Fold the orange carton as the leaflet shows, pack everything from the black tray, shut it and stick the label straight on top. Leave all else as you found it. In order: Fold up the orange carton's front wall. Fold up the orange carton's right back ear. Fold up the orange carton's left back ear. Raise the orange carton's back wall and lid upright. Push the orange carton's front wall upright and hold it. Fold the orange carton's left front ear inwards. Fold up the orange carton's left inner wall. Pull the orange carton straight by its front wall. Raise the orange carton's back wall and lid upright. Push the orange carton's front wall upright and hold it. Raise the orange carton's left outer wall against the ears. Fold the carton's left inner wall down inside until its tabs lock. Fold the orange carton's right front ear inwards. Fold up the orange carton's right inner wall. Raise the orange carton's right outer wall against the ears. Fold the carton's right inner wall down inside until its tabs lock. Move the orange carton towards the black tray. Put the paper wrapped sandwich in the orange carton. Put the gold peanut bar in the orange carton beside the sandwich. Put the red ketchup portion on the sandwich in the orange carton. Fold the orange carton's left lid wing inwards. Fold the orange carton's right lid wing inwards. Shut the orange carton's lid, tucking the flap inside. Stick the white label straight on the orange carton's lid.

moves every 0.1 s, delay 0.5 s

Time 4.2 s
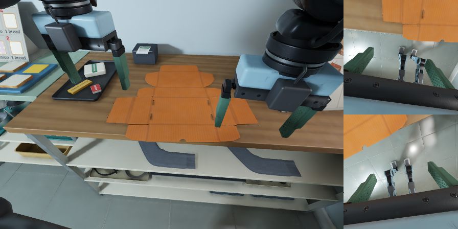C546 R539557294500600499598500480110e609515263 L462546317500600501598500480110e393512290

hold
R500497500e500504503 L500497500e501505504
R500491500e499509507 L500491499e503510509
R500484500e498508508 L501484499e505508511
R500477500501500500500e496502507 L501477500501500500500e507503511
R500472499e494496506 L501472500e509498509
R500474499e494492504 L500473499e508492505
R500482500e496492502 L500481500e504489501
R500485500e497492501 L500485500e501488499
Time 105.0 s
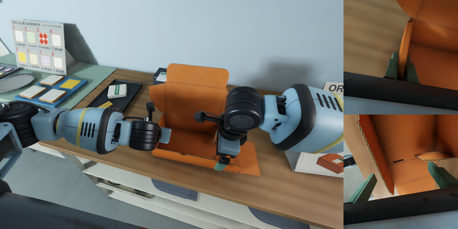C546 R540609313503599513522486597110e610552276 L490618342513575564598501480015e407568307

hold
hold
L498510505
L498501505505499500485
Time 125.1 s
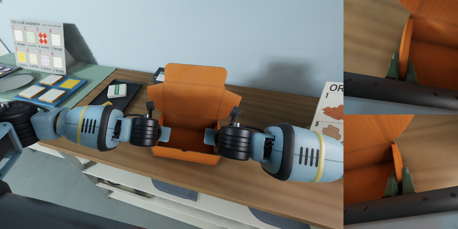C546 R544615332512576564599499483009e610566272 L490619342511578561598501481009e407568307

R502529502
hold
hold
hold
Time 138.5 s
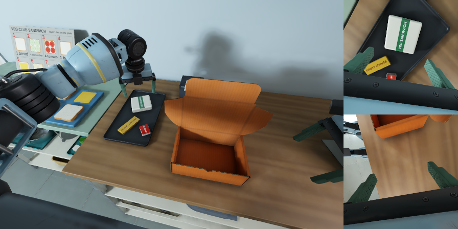C546 R589591297466594507521500598110e643546224 L466598379496599515596500527110e419554313

L495533519500499500500
L497533512
L499528505
L499522501
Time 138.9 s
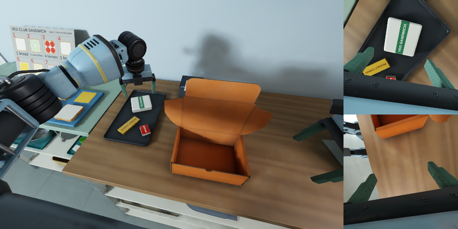C546 R589591297466594507521500598110e643546224 L465601381496599515596500527110e420555313

L500516500
L500509500
hold
hold
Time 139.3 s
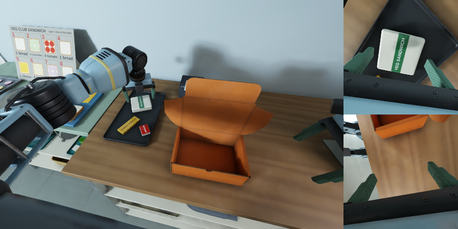C546 R589591297466594507521500598110e643546224 L464615388495599514596501528110e427559313

L500500500500500500496
hold
L501500500500500500496
hold
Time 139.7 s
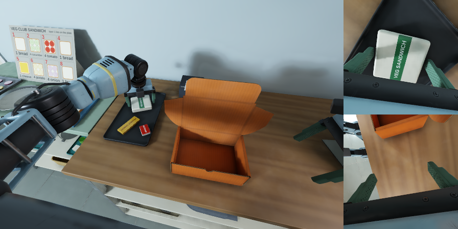C546 R589591297466594507521500598110e643546224 L463621388495599515596500528110e428563313

L500500500500500500496
hold
L500500500500500500496
hold
L500500500500500500496
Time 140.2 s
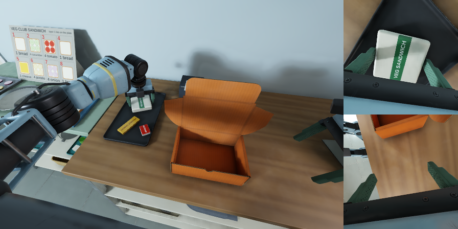C546 R589591297466594507521500598110e643546224 L464621388495599515596500528102e428563313

hold
hold
L500485500
L500469499
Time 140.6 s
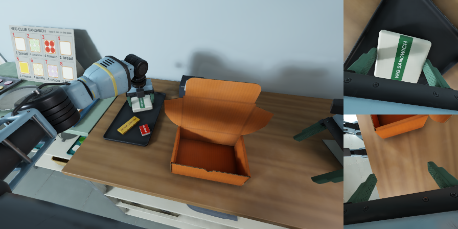C546 R589591297466594507521500598110e643546224 L464621388495599515596500528096e428563313

L501456497500502500500e491478501
L502453490500505500500e487477501
L506459477500507500500e478484498
L511471463499508500500e473493495
L512483452499509500500e471500493
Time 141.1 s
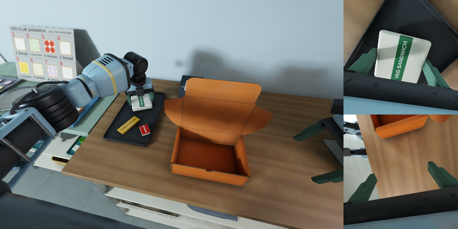C546 R589591297466594507521500598110e643546224 L464616388495599515596500528095e428562313

L512490446499510500500e472503491
L509497441499510500500e472505490
L506499440499510500500e474505489
L501500440498510500500e475504489
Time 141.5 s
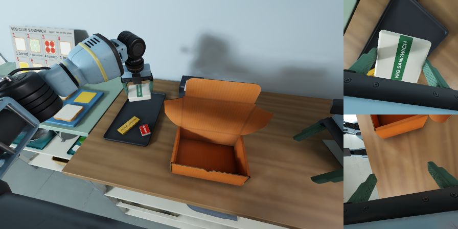C546 R589591297466594507521500598110e643545224 L466598380497599516598500520095e421553313

L499500441498510499500e477503489
L504502442498511500500e485504492
L512501444499510500500e496503497
L529502457499507500500e517504508
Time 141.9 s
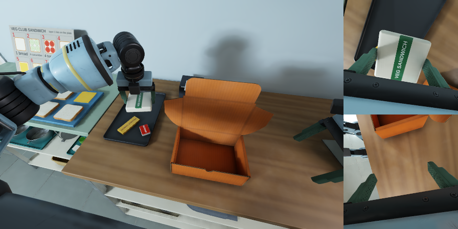C546 R589591297466594507521500598110e643546224 L471594356499599517600500505095e408554309

R500501500 L546503472499505500500e538495518
L556503485e551490521
L559503492e556494518
L559503494501500500500
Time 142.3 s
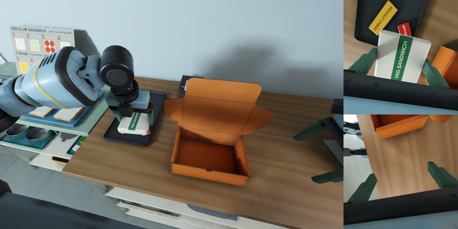C546 R590591297466594507521500598110e644546224 L472594331502599516599500489095e399556305

L558502494
L558502494
L558502495
L554502495e551497496
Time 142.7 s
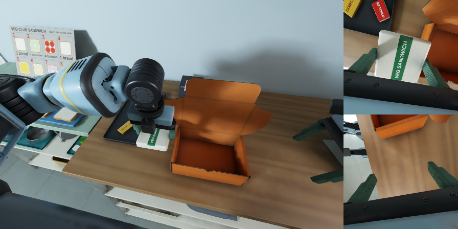C546 R589591297466594507521500598110e643546224 L493595320502599515599500483095e412554311

Re500497500 L549502496501500499500e546495493
L540501497
L531500497
L519501498
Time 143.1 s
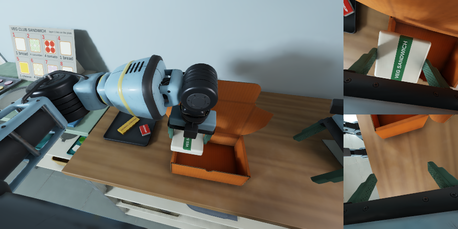C546 R589591297466594507521500598110e643546224 L519596317502599515599501483095e439554315

hold
hold
hold
L500500500
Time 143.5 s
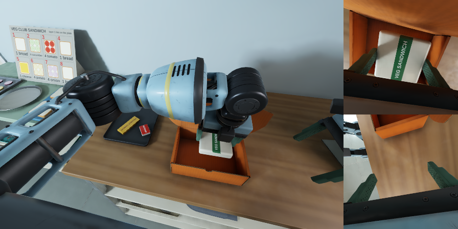C546 R589591297466594507521500598110e643545224 L538597315502599515599501483095e460552312

hold
L500505500
L500518500
L500529501
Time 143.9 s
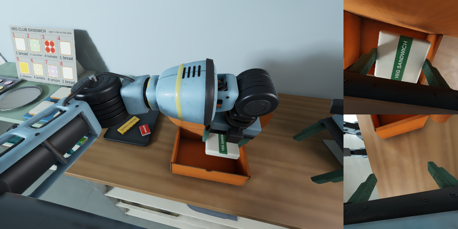C546 R589591297466594507521500598110e643545224 L542597315502599515599500483095e464553311

L500535500
L500535500
L500530500e498513498
L499524500e498509499
L499518500
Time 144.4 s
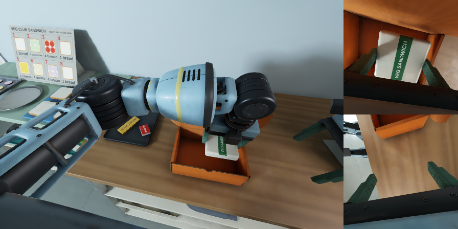C546 R589591297466594507521500598110e643545224 L542601315502599515599500483095e464555311

L500512499500500500510
L500505500
hold
hold
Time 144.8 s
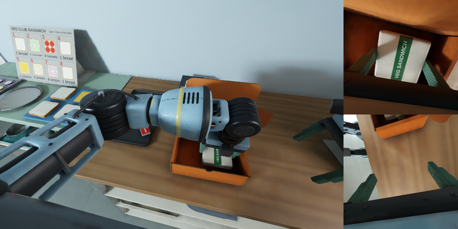C546 R589591297466594507521500598110e643545224 L542616315502599515599500483095e464562310

hold
hold
L500483500
L500464500
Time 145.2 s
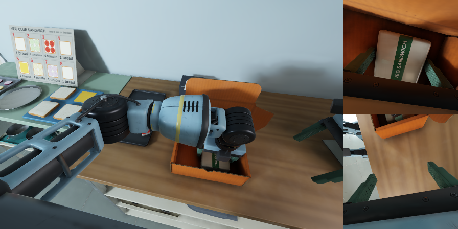C546 R589591297466594507521500598110e643545224 L542621315502599516599500483105e464565309

L498451500
L492447501500500500460e494471506
L476456504500500500460e478475509
L458469507499500500460e460485511
L445485508499500500472
L439496509
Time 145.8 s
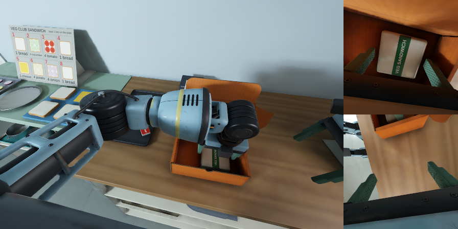C546 R589591297466594507521500598110e643545224 L542613315503599516599500483105e463561310

L438502509499500501500
L439502508
L438502508498502501500e438501491
L439503509497505501500e439499486
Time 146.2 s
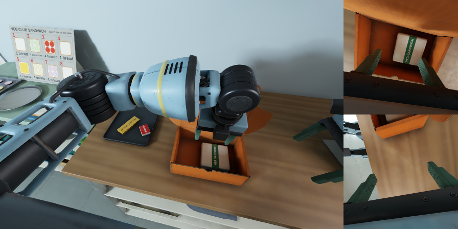C546 R589591297466594507521500598110e643545224 L531594316503599516599500483074e454552314

L440503512495510502500
L442504516494514503500
L446504524493516502500
L452504530493516502500
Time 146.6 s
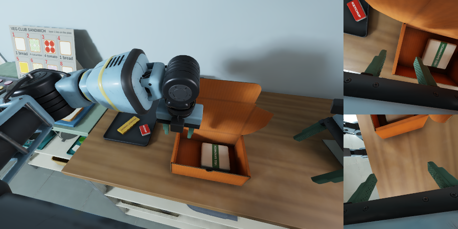C546 R589591297466594507521500598110e643545224 L504593320503599516599500483060e427553314

L459504532494514502500
L465504530495512502500
L472503526497509502500
L478502520498506501500
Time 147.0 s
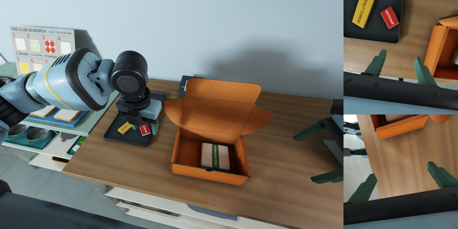C546 R589591297466594507521500598110e643545224 L478594326503599510595501469060e402553307

L488501511500503501500
hold
hold
L501500500500500500500
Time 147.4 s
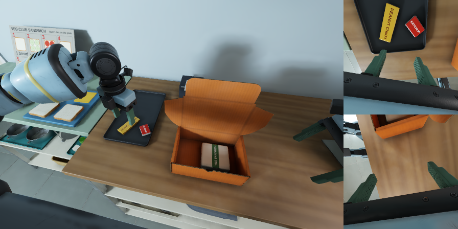C546 R589591297466594507521500598110e643545224 L458596339501600501586499449060e392554301

hold
L500502501500500500496
L503513506500501500500e504501503
L506525512500501500496
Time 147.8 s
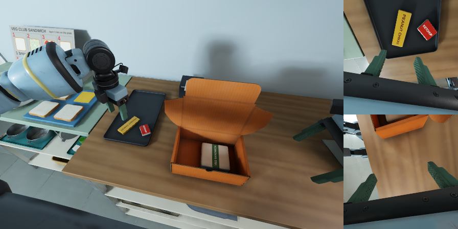C546 R589591297466594507521500598110e643545224 L452597345500600500583500444060e391554300

L507533515500501500500
L506536514500502500497
L504534509
L502529505
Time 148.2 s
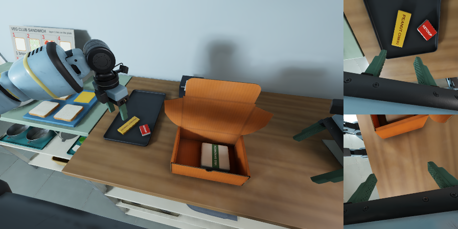C546 R589591297466594507521500598110e643545224 L452597345500600500583500444056e391554300

L501522502
L500516501
L500508500
hold
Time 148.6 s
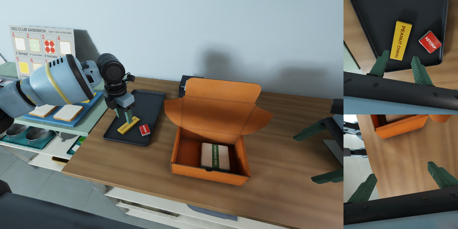C546 R589591297466594507521500598110e643545224 L455610351500600500582500442049e396558303

hold
L500500500500500500496
hold
L500500500500500500496
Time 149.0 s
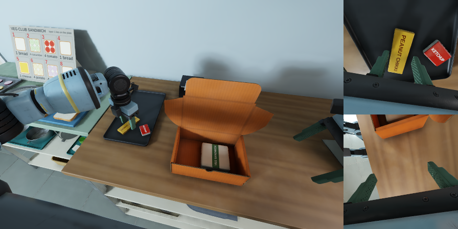C546 R589591297466594507521500598110e643545224 L455621352500600500581500442049e397563303

hold
L500500500500500500496
hold
L500500500500500500496
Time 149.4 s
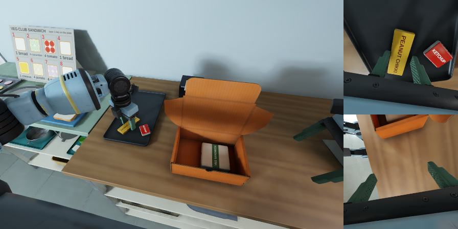C546 R589591297466594507521500598110e643545224 L455621352500600500581500442045e397563303

hold
hold
hold
L500486500500500500496
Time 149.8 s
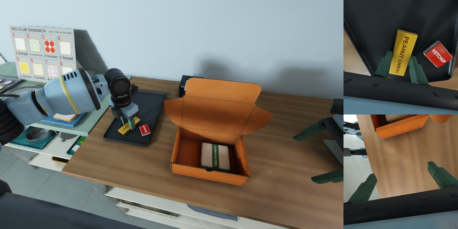C546 R589591297466594507521500598110e643545224 L455621352500600500581500442036e397563303

L501470500500499500500e497485501
L502458498500496500500e498480502
L504454493500493500500e499481502
L513457481500490500500e500484502
L522467468500487501500
L528481459500486501500
L532492455500486500500
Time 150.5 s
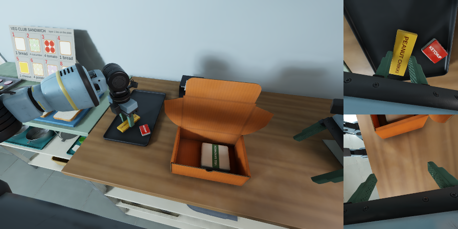C546 R589591297466594507521500598110e643545224 L456615352500600500582500442035e397560303

L538497457500486500500
L543499463500487500500e527501513
L550502473500489500500e539500516
L554503483501491500500e547501516
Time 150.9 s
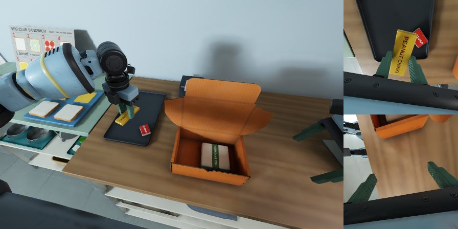C546 R589591297466594507521500598110e643545224 L461597344500600500589500455035e397553304

L556503488e552502514
L555504491e552502510
L550504493e548501506
L544503494e542500503
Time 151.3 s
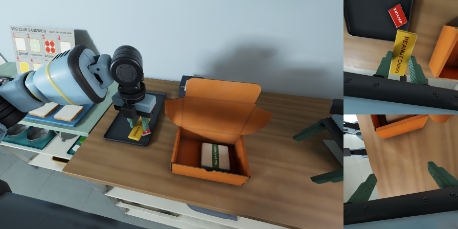C546 R589591297466594507521500598110e643545224 L478595326500600500597500475035e405554308

L536503495
L528502496
L515501497
L505500499
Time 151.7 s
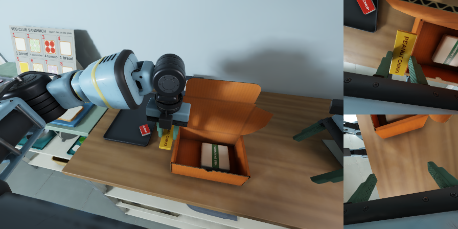C546 R589591297466594507521500598110e643545224 L502596320499600500599501483035e427554314

hold
hold
hold
hold
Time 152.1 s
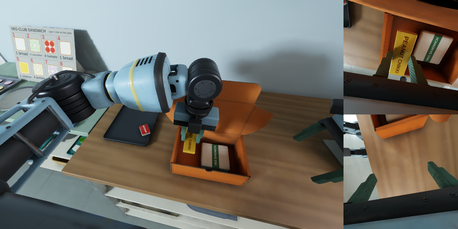C546 R589591297466594507521500598110e643545224 L519597317500600500599500483035e443554315

L501514498
L502528497
L501535498
L500536500
L500533500
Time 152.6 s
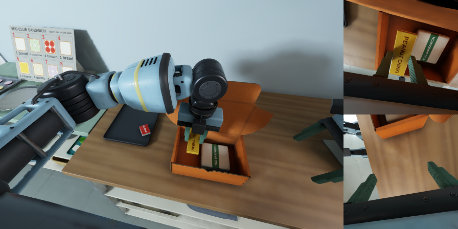C546 R589591297466594507521500598110e643545224 L520597317500600500599500483035e444554315

L500527500e499510498
L500520500
L500514500500500500510
L500507499
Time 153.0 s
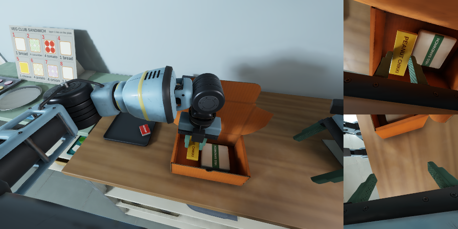C546 R589591297466594507521500598110e643545224 L521607316500600500599500483035e445560314

L500502500
L500500500
hold
hold
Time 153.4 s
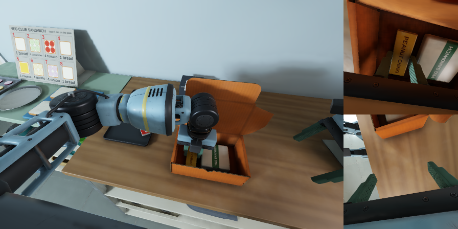C546 R589591297466594507521500598110e643545224 L521620316500600500599500483035e444565313

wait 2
L500484500
L500467500
L499455501
L495452501
L482455502e484475504
